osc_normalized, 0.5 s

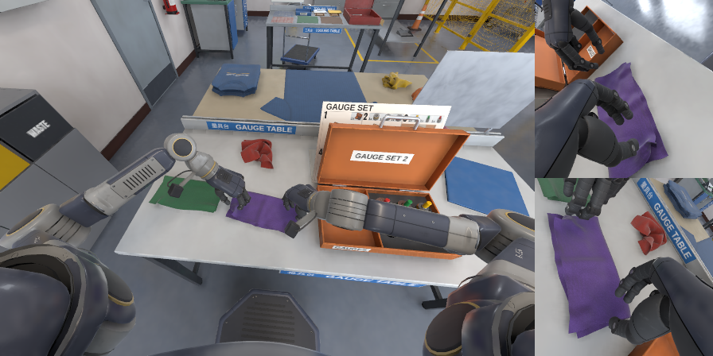R 386 -52 87, 5 0 -100, 82 57 4, 27, tips 15 26 125, 24 68 125, 6 68 125, -10 40 66, -21 39 60. L 400 140 84, 1 0 -100, 14 99 0, 26, tips 15 -26 125, 24 -68 126, 7 -68 125, -10 -40 66, -21 -39 60. Base. Head 5 52. Camera 108 7 606, 61 5 -79, 9 -100 0

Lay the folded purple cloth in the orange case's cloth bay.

[0.027, -0.012, -0.002, -0.001, 0.011, 0.068, 0.37, 0.000, -0.014, -0.006, 0.001, 0.008, 0.001, 0.001, 0.010, 0.000, 0.000, 0.000, 0.000, 0.000, 0.000, 0.000, -0.018, -0.055, -0.003, 0.000, 0.000, 0.000, 0.36, 0.000, 0.020, 0.000, 0.000, -0.013, 0.001, 0.000, -0.014, 0.000, 0.000, 0.000, 0.000, 0.000, 0.000, 0.000, 0.000, 0.000, 0.000, 0.000, 0.000]
